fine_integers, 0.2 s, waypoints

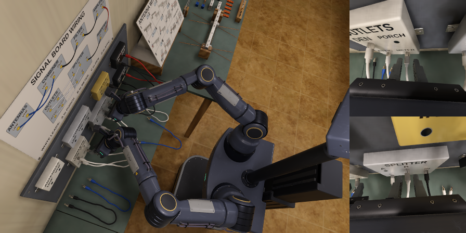R 714 -34 1009, 58 0 -81, 0 -100 0, 24. L 714 138 943, 59 27 -76, -1 -94 -34, 24. Base. Camera 430 337 1985, 0 -43 -91, -94 -31 15
71409,-3378,100946,29889,-67,9619,2434,71429,13762,94299,-26746,1686,-8664,2416,0,0,0

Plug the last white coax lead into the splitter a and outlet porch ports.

65399,-4315,101946,29825,-111,9760,2434,65419,12825,96299,-26733,1687,-8748,2416,25,1,-1
